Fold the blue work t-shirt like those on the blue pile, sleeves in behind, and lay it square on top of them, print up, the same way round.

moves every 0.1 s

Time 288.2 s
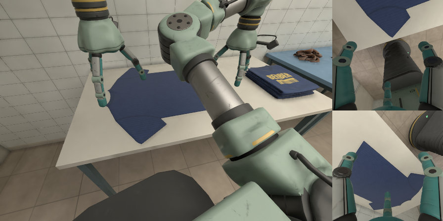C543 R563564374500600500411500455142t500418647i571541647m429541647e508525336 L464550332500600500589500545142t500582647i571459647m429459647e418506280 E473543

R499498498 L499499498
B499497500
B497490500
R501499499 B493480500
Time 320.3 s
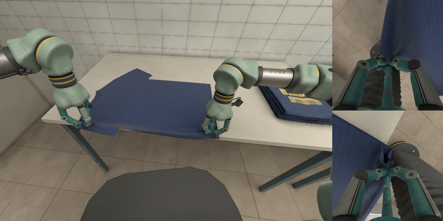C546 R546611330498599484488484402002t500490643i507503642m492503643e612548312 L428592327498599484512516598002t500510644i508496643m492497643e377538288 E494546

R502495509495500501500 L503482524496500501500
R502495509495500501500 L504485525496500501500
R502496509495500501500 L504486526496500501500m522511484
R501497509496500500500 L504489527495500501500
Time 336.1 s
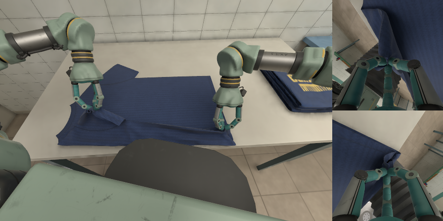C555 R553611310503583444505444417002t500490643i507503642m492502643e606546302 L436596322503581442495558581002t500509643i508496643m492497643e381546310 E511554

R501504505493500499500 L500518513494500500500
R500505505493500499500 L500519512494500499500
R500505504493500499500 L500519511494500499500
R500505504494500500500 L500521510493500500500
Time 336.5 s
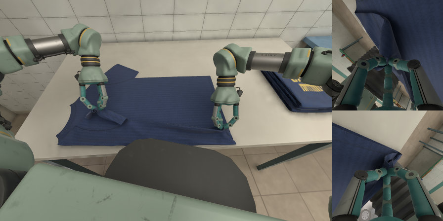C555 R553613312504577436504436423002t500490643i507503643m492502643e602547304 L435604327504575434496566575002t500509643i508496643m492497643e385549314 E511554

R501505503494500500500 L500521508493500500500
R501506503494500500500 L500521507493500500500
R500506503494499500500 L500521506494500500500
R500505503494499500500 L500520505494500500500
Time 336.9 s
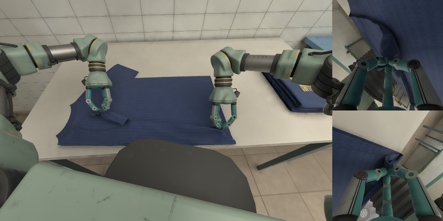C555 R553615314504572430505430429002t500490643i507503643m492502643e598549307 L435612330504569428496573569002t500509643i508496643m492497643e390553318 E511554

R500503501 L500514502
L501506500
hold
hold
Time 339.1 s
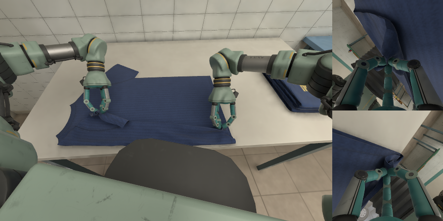C555 R553616314504570428505428430002t500490643i507503643m492502643e596549308 L436607326504567426496574567002t500509643i508496643m492497643e388551317 E511554

L502470474
L502473472
L502478473
L502490479
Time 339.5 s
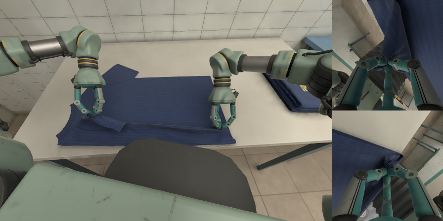C555 R553616314504570428505428430002t500490643i507503643m492502643e596549308 L436598317504568426496574567002t500509643i508496643m492497643e383549312 E511554

L502502488
L501514499
L501521507499500500500
L500527512
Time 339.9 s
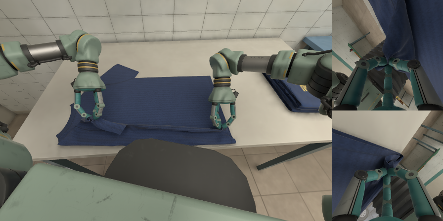C555 R553616314504570429505428430002t500490643i507503643m492502643e596549308 L436600314504567426496574567002t500509643i508496643m492497643e382551311 E511554

L500529512
L500527511
L500524509
L500518507
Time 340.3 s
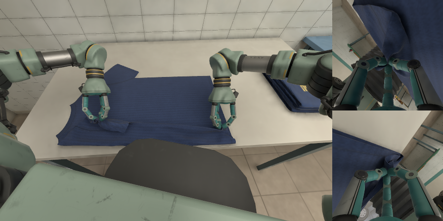C555 R553616314504570428505428430002t500490643i507503643m492502643e596549308 L436610319504566425496575566002t500509643i508496643m492497643e386555314 E511554

L500513504
L500506502
L501502500
hold
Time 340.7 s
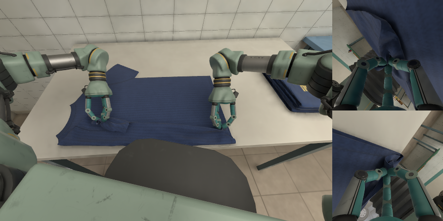C555 R553616314504570428505428430002t500490643i507503643m492502643e596549308 L436615321504567426496575566002t500509643i508496643m492497643e387556315 E511554

hold
hold
hold
L501489495501500500500
L501479491502500500500
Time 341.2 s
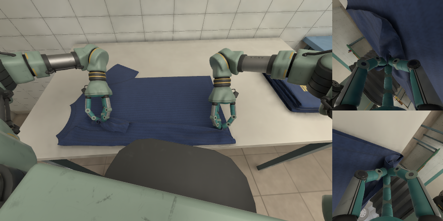C555 R553616314504570428505428430002t500490643i507503643m492502643e596549308 L436613320504567426496574567002t500509643i508496643m492498643e386556315 E511554

L501468485504500500500
L501463481505500500500
L502459477507500500500
L503458474508500500500
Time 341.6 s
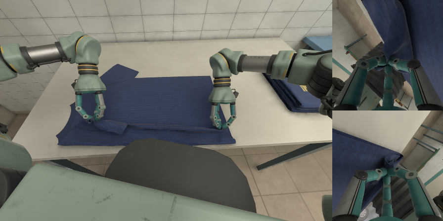C555 R553616314504570428505428430002t500490643i507503643m492502643e596549308 L436601314504572431496569572002t500509643i508496643m492498643e381551310 E511554

L503458472509500501500
L502459471509500501500
L502463470509500501500
L502468468508500500500
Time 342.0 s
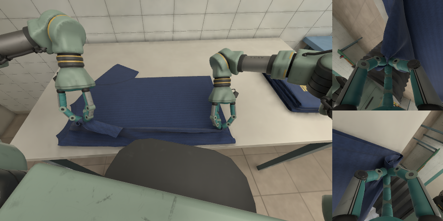C555 R553616314504570428505428430002t500490643i507503643m492502643e596549308 L437589306503579439495561579002t500509643i508496643m492498643e376546303 E511554

L503478467505500500500
L503487468
L503497470499500500500
L502505474497500500500
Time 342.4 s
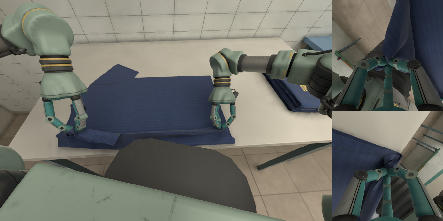C555 R553616314504570428505428430002t500490643i507503643m492502643e596549308 L438584294503582443495557582002t500509643i508496643m492498643e373546299 E511554

L502512481496500500500
L501516488495500500500
L501513494
hold
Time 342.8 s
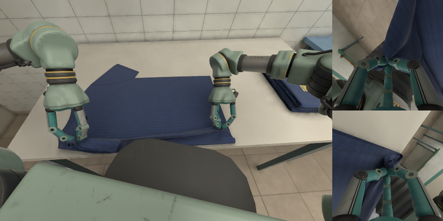C555 R553616314504570428505428430002t500490643i507503643m492502643e596549308 L438589290503579439496561579002t500509643i508496643m492498643e372549298 E511554

hold
hold
hold
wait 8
L500508499499500500500e501501501
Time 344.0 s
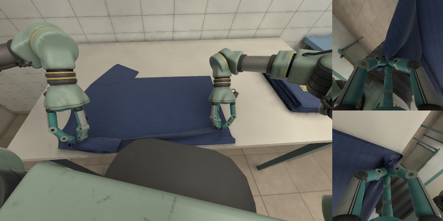C555 R553616314504570428505428430002t500490643i507503643m492502643e596549308 L438589290503579439496561579002t500509643i508496643m492498643e372549298 E511554

L499517500498500500500e501503501
L499524504496500500500
L499525509495500500500
L500524515495500500500
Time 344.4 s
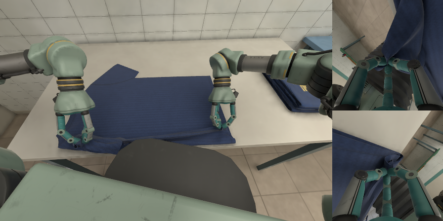C555 R553616314504570429505428430002t500490643i507503643m492502643e596549308 L437597292504576435496565575002t500509643i508496643m492498643e372551299 E511554

L500522520495500500500
L499520524495500500500
L499518526495500499500
L499516529495500499500
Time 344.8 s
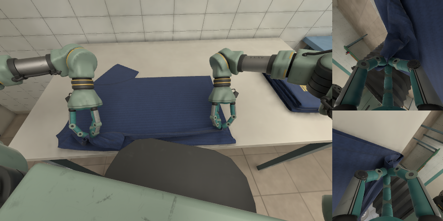C555 R553616314504570429505428430002t500490643i507503643m492502643e596549308 L437605301504571430496571571002t500509643i508496643m492498643e375554303 E511554

L499514530495500500500
L499513530496500500500
L499511530497500500500
L499510528
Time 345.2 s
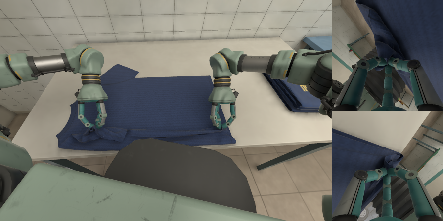C555 R553616314504570429505428430002t500490643i507503643m492502643e596549308 L436610312505567426496575567002t500509643i508496643m492498643e381555309 E511554

L499508527
L499507524
L500506521
L500504513
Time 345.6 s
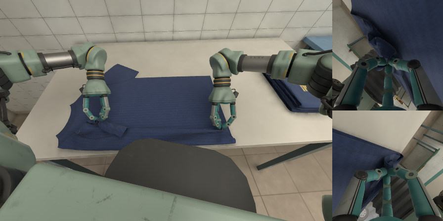C555 R553616314504570429505428430002t500490643i507503643m492502643e596549308 L436613321505567425496575566002t500509643i508496643m492498643e385555314 E511554

hold
hold
hold
hold
hold
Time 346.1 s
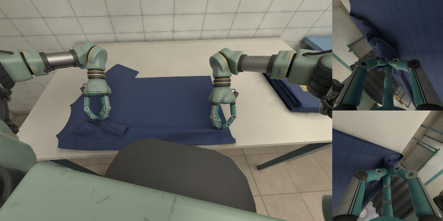C555 R553616314504570429505428430002t500490643i507503643m492502643e596549308 L436613321505567426496574567002t500509643i508496643m492498643e386555315 E511554

Ri478488484 L502499503
R501499500 L503499507
L504500509
R500499501t500514492i481490487m520492487 L503500508
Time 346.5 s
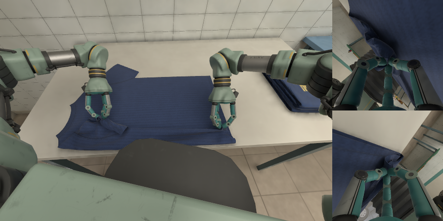C555 R553616314504570428505428430002t500490643i507503643m492502643e596549308 L436613324505567426496574567002t500509643i508496643m492498643e388555317 E511554

R500498500t500509495i486493492m514495492 L502499505t500489494i484509490m516507490
Rt500507497i489494494m512496494 L501499503t500501500i498501499m502499499
R501497499t500503498i493497496m507499496 L501498501t500510503i509495503m491493503
R501497500t500496501i502502501m499504501 L501498500t500510503i509495503m491492503
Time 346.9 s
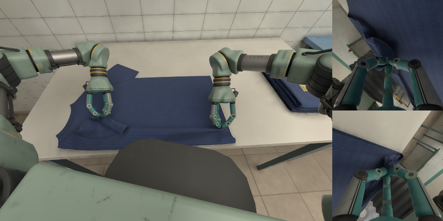C555 R553616315504570428505428430003t500489644i508504643m491502643e595549308 L436613325505567426496575567007t500513644i510494644m490496644e389555318 E511554

R501496500t500486502i513509503m488510503 L501497500t500515503i515491503m485489503
R500496500t500491502i510506503m491508503 L501497500t500505501i506496501m494496501
R500496500t500487501i514508502m486509502 L501497501t500509500i509495500m491495500
R500496501t500496501i506503501m494503501 L501497501t500503500i502499500m497499500
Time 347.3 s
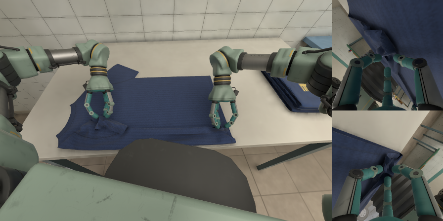C555 R553615315504570428505428430028t500477646i519511646m481511646e595548308 L436613326505567426496574567034t500525647i522487647m478488646e390554318 E511554

R501496502t500490500i510506500m490506500 L500497502t500509500i508496500m492495500
R501496503t500496500i504502500m496502500 L500497503t500503500i503498500m497498500
R500496505t500491500i508505500m492504500 L500496505501500500500t500507500i507496500m494496500
R500495507502500500500m495503500 L501496507502500500500
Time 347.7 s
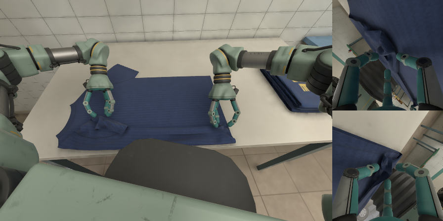C555 R553613317504570428505428430047t500468646i527515647m473515647e594547309 L436612328505567426496574567048t500532647i528484647m472484647e390554318 E511554

R500493510503500500500 L500494510504500501500
R500491513505500500500i502501500 L500492513505500501500
R499488516506500500500 L500489516507500501500
R499486518508500500500 L500487518508500500500
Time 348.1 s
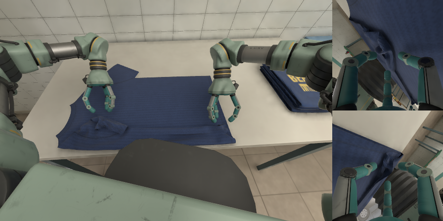C555 R553611322504573432505432427056t500464647i531518647m469518646e592545309 L436610332504571430496570571056t500536647i531482647m469482647e391551319 E511554

R499483521510500501500 L499485521509500500500
R500483521510500501500 L499483522510500501500
R500487515508500501500 L500487516507500501500
R500493507504500500500
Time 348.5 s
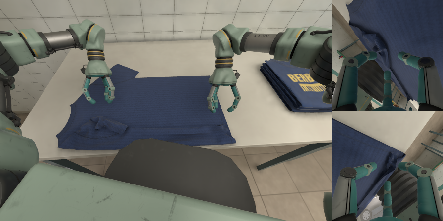C555 R552606330504580441505440420056t500464647i531518647m469518646e591540309 L436606340504578438495562578056t500536647i531482647m469482647e393547320 E511554

hold
hold
R501499498
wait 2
R501499498
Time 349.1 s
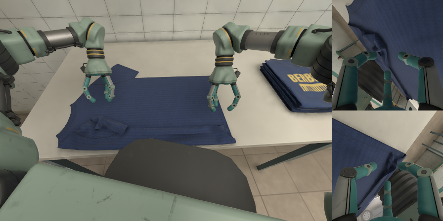C555 R552606330504581441505441419056t500464647i531518647m469518646e591539309 L436605341504579438495562578056t500536647i531482647m469482647e393547320 E511554

R501499497 L501499498
hold
hold
hold
